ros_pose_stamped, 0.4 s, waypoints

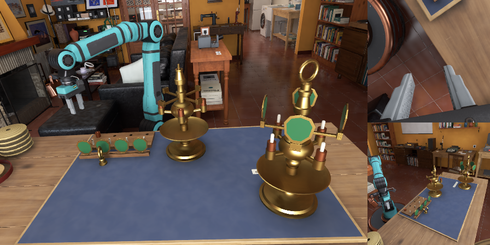R 486 -140 977, 0 0 -100, 100 -10 0, 42. Base. Camera 1294 641 1405, -83 -29 -47, -28 96 -8
pose: {position: {x: 0.4863, y: -0.1395, z: 0.9766}, orientation: {x: 0.741, y: 0.672, z: -0.002, w: 0.001}}
gripper: {position: 0.0417}
base: {forward: 0.0000, left: 0.0000, turn_left: 0.000}

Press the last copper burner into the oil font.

pose: {position: {x: 0.4966, y: -0.1246, z: 0.9835}, orientation: {x: 0.503, y: 0.864, z: 0.000, w: -0.003}}
base: {forward: 0.0001, left: -0.0006, turn_left: 0.000}
